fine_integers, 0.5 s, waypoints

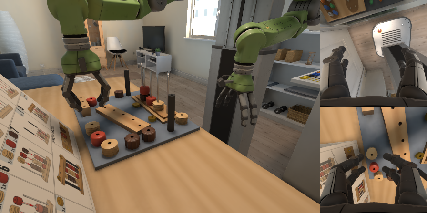R 606 37 894, -1 -1 -100, -100 7 1, 43, tips 18 -29 147, 18 30 146, -18 29 146, -18 -30 147. L 143 197 807, 0 0 -100, -26 -97 0, 126, tips 18 74 147, 18 -74 147, -18 -74 147, -18 74 147. Base. Camera 665 528 1095, -47 -77 -43, -85 52 0
60578,3669,89356,21315,-22851,-58,4340,1832,-2944,14686,1842,2996,14619,-1842,2943,14607,-1842,-2956,14693,14254,19730,80737,-31103,4073,13,12610,1842,7398,14658,1842,-7406,14654,-1842,-7407,14654,-1842,7405,14655,0,0,0

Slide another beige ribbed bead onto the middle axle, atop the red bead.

61147,3929,88584,21416,-22987,25,4362,1836,-2945,14690,1842,3005,14616,-1842,2946,14601,-1842,-2950,14698,14167,19701,80754,-31103,4070,-2,12610,1842,7402,14656,1842,-7410,14652,-1842,-7410,14652,-1842,7410,14652,-4,0,1
